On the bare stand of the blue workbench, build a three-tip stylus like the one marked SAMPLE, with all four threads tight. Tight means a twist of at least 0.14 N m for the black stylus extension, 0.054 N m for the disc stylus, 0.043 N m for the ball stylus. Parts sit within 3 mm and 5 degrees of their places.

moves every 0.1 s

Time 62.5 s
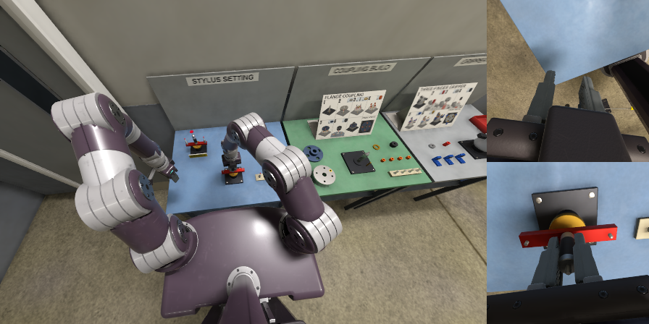C560 R483709357500600500599500513019e504592327 L416681329500600500588500453034e427559304

R501499499501551500500
R501499499501552500500
R501499500501551500500
R501499500501551499500
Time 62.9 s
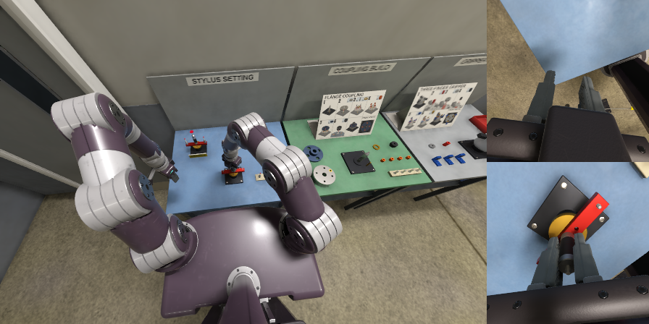C560 R484709358500600500578500438019e504592327 L416681329500600500588500453034e427559304

R501499500501552499500
R501499500501552499500
R501499500501552499500
R500499500500552499500
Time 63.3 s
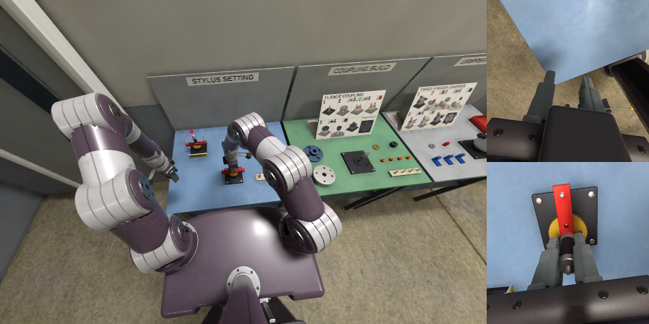C560 R484709358499600500510500401019e504592327 L416681329500600500588500453034e427559304

R500498500500552499500
R500498500500552499500
R500498500500551499500
R500498501500552499500
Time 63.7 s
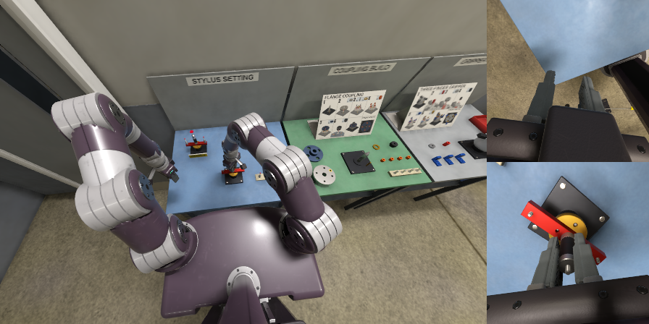C560 R484709357500600500436500423019e504592327 L416681329500600500588500453034e427559304

R500498501500552499500
R500498501500552500500
R501498501501553500500
R502498500501553499500
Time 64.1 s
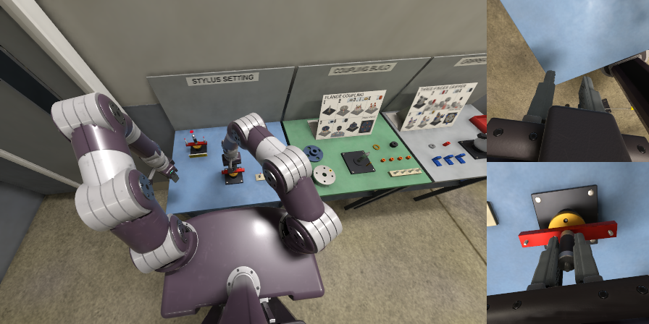C560 R483709358500600500400500491019e504593327 L416681329500600500588500453034e427559304

R502498498501553499500
R501499498501554499500
R501499500501553499500
R501499501500553499500
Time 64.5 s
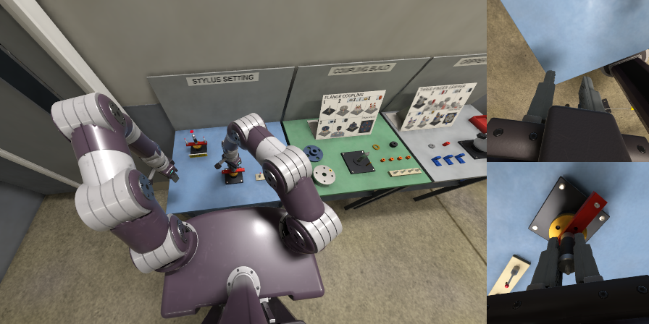C560 R484709358500600500425499566019e504593327 L416681329500600501588500453034e427559305

R502499501500552499500
R501499500500553499500
R500499499500553499500
R499499499500554499500
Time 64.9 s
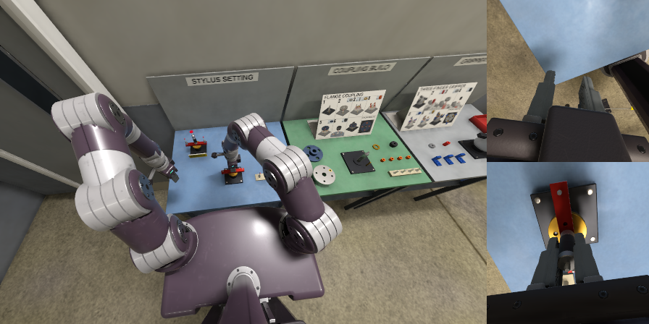C560 R483709358500600500494500600019e504592327 L416681329500600500588500453034e426559304

R499499500500554499500e497499503 Le500500499
R500499500500549500514
R501499500500530500508
R501499500500511500500
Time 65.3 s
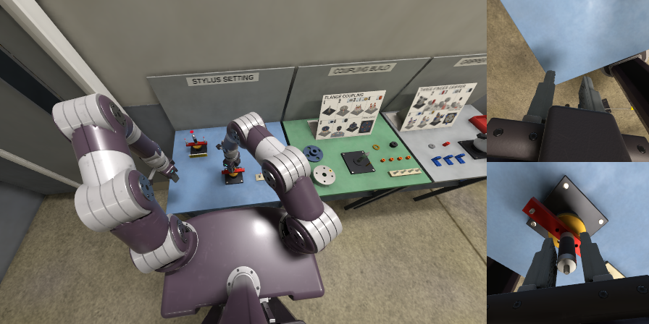C560 R484709358500600500550500587027e504592327 L416682329500600500588500453034e427559304

hold
hold
hold
hold
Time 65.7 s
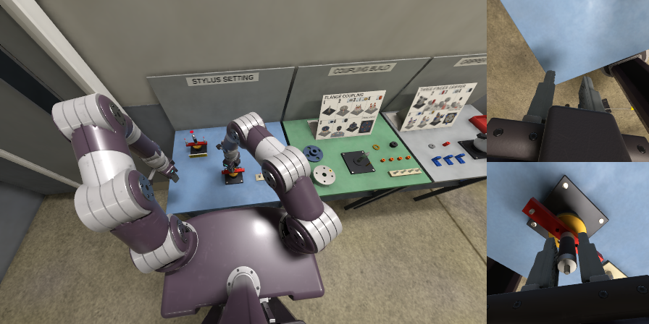C560 R484709358500600500550500587028e504592328 L416682329500600501588500453034e427559304

R501487499500496500500
R501475499500491500500
R502467499500487500500
R505464499500484500500
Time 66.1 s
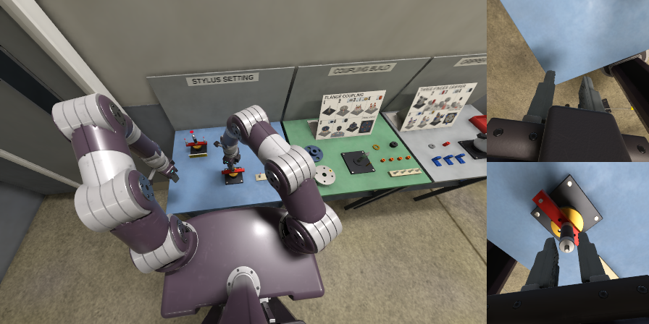C560 R484698358500600501536499593028e505585325 L416682329500600500588500453034e427559304

R515475498500483500500
R525491498499482500504
R530500498499482500500
R530505498500482500497
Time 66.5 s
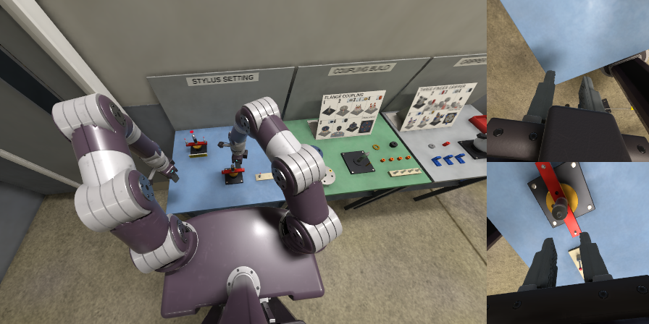C560 R494695357500600500509500600030e511578325 L416682329500600500588500453034e427559304

R529510497500482500500
R528512497500482500500
R527515496500483500500
R526515497500483500500
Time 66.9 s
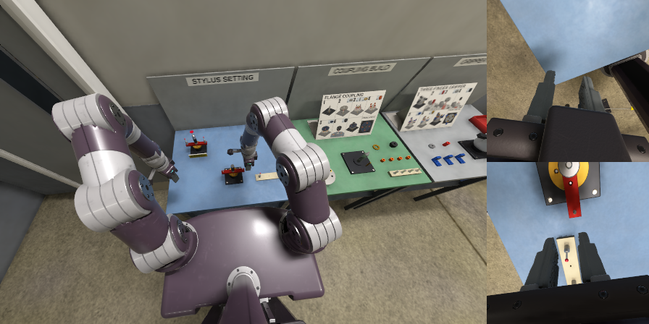C560 R506701356500600500482500598029e517580329 L416681329500600501588500453034e427559304

R527516497500482500500
R527516498500482500504
R527516497500482500500
R526516497500483500497
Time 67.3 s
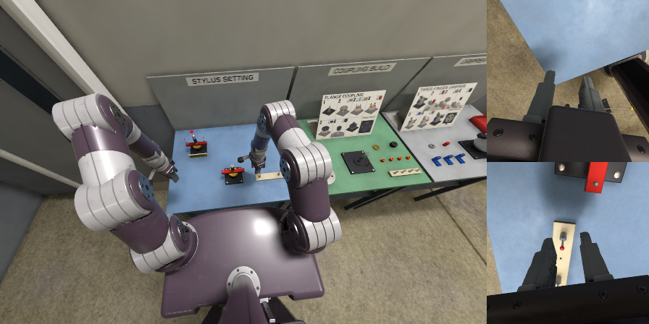C560 R518708356499600499455500589032e524585333 L416681329500600500588500453034e427559304

R523514498501484500500
R519511498501483500500
R511506498500470500500
R504501499500456499500
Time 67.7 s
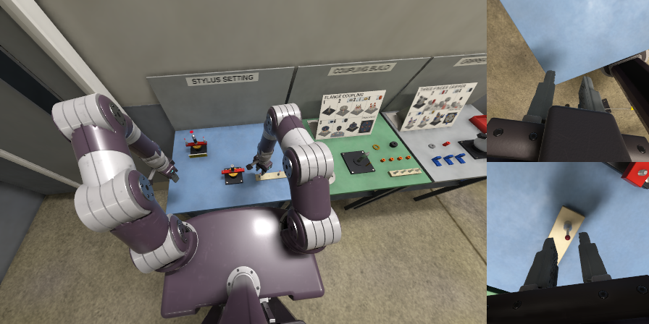C560 R524713356499600500424500565030e529589335 L416681329500600500588500453034e426559304

R501499499501449500500
R500499499500448500500
R500499499500448500500
R500499499500447500500
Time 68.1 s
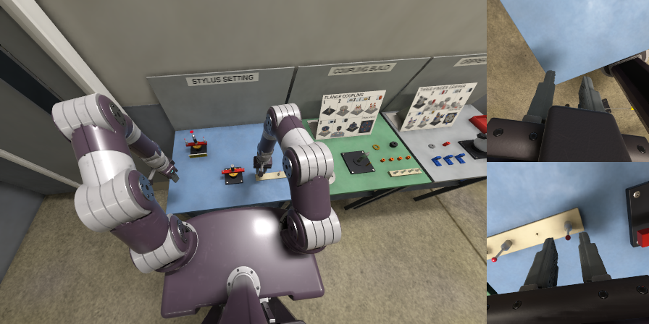C560 R524713356500600500400500490030e529589335 L416681329500600500588500453034e427559304

R501499499500447500500
R501499499500448500500
R501499499500448500500
R500499499500448500500
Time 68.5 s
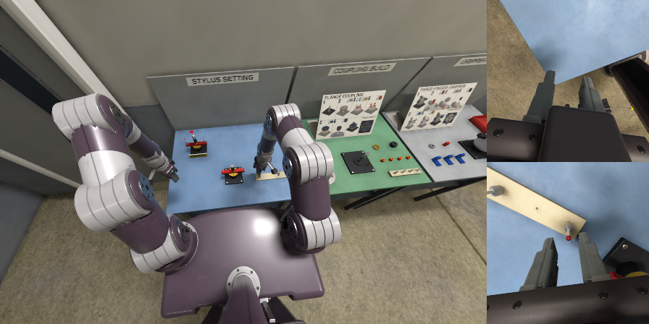C560 R524713356500600500439500421030e529589335 L416681329500600500588500453034e427559304

R500499499500448500500
R501499499500448500500
R501499499500448501500
R501499499500448501500
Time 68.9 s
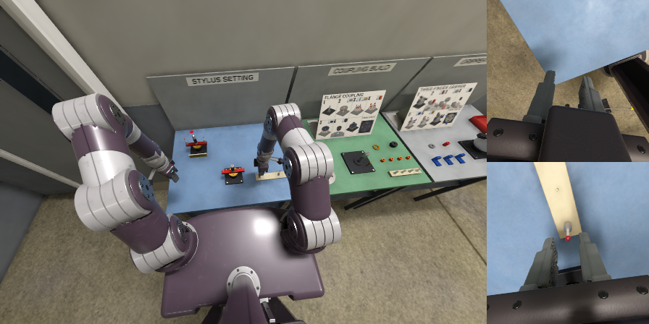C560 R524712355500600500514500401030e529589335 L416681329500600500588500453034e427559304

R500500499500447500500
R500499500500451500500
R500499499500470500500
R501499499
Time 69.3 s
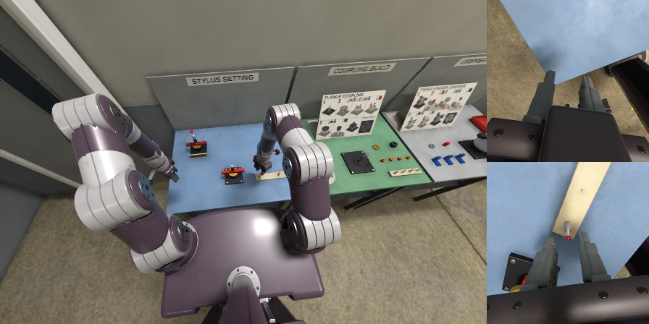C560 R524713355500600500566500425030e529589335 L416681329500600500588500453034e427559304

R501499499501499500500
hold
hold
R500506499500495500500
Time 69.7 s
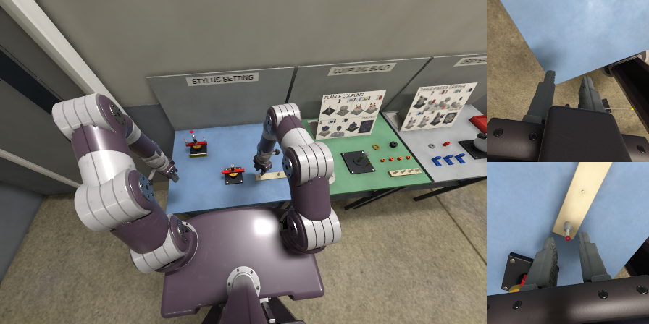C560 R524713356500600501567500425030e529589335 L416681329500600500588500453034e427559304

R500514499500489500500
R500519499500487500500
R501521499500487501500
R501523499500488501500
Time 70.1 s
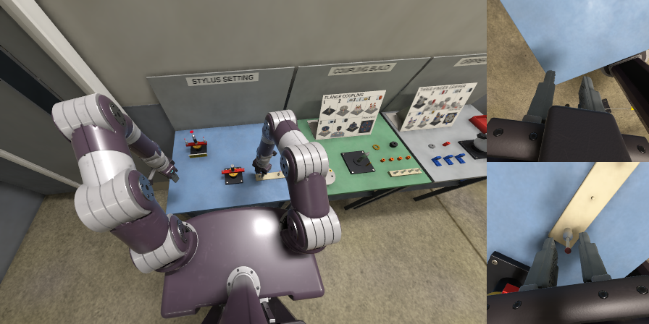C560 R524722355500600500580500440030e529596336 L416681329500600501588500453034e427559304

R501522499500489500500
R500518499501492500500
R500513498501496500500
R501506498
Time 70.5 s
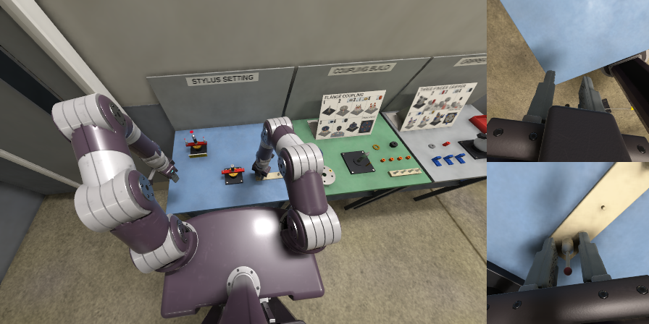C560 R524730355500600500586500448030e528605337 L416681329500600500588500453034e427559304

hold
hold
hold
R500500500500500500470
hold
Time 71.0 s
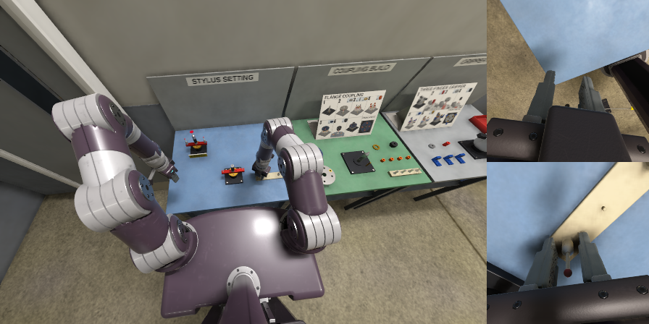C560 R524730356500600500586500448015e528605338 L416681329500600500588500453034e427559304

R500499499
hold
R501495499
R501488499
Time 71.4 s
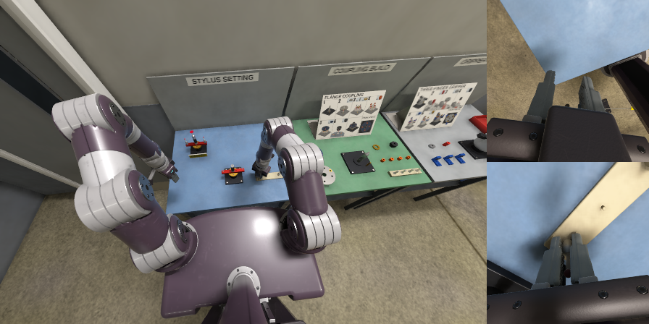C560 R524728355500600500586500448013e528605337 L416681329500600500588500453034e427559304

R501478499
R500467499
R500465499
R500470499
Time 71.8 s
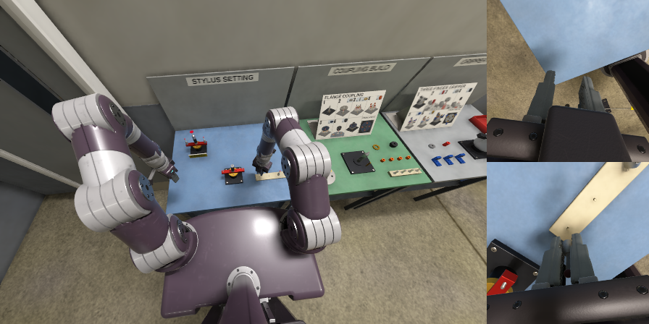C560 R524715355500600501586500448013e529593335 L416681329500600500588500453034e427559304

R501480499
hold
R501498500
hold
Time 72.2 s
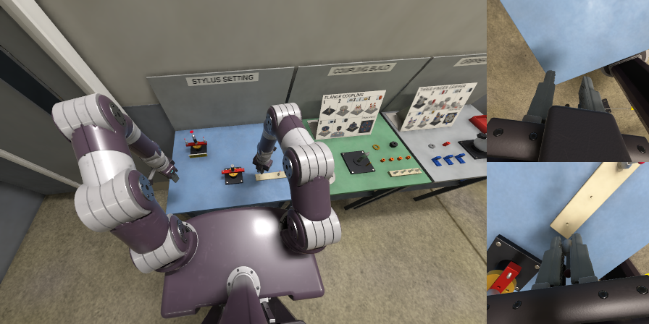C560 R524712355500600500586500448013e529588334 L416681329500600500588500453034e427559304

hold
R490493498500495500500
R479486498500489500500
R471480498500485500500
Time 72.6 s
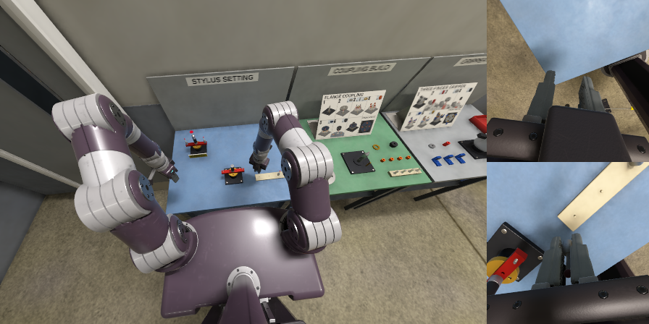C560 R518708355500600500591500458013e526586333 L416681329500600500588500453034e426559304

R465477498500483501500
R463476497500482501500
R463476497500482500500
R463478498499482500500
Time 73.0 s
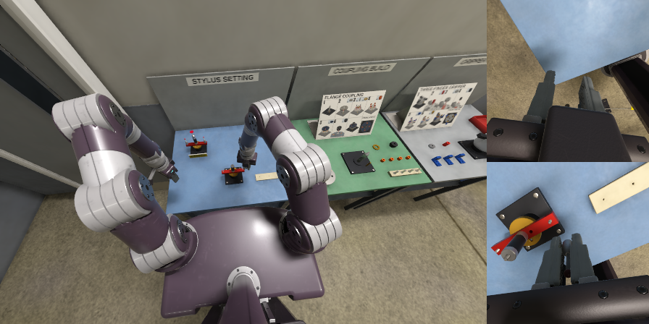C560 R502697354501600501599499484013e516578327 L416682329500600500588500453034e427559304

R461481498499482501500
R459487498500481501500
R458494497500481501500
R458499497500482501500
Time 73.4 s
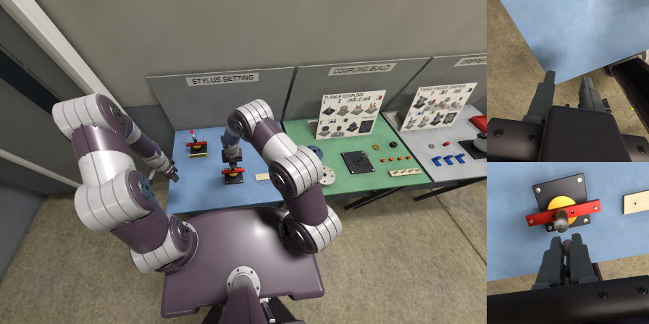C560 R483693353500600500599499513013e506577322 L416681329500600500588500453034e427559304

R461504497500482501500
R471516498500482501500
R482527498500482501500
R491529499500485501500
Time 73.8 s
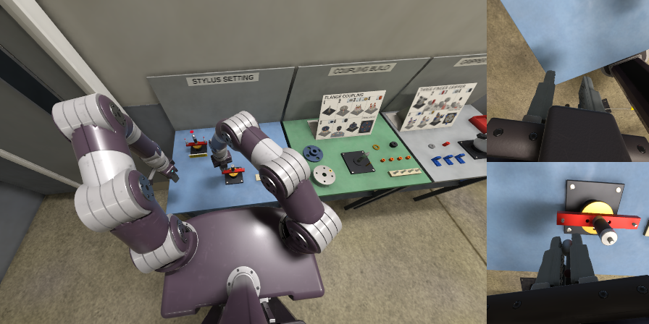C560 R471701352500600500592500540013e498586321 L416682329500600501588500453034e427559304

R497525499500489501500
R500514499500494501500
hold
hold
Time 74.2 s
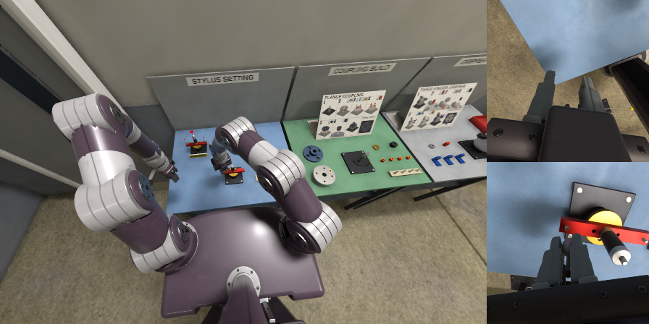C560 R471707352500600500589500547013e497592322 L416682329500600500588500453034e427559304

hold
R499504504
R497508508
R497508507501501500500
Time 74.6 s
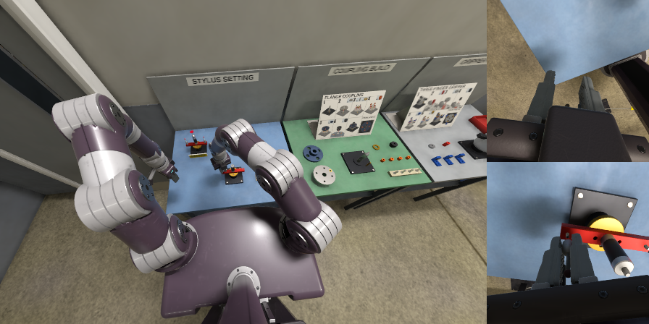C560 R469709355500600500589500546013e496595323 L416682329500600500588500453034e427559304

R499507503501503500500
R500506500501507500500
R501504499500510500500
R502504499500512500500
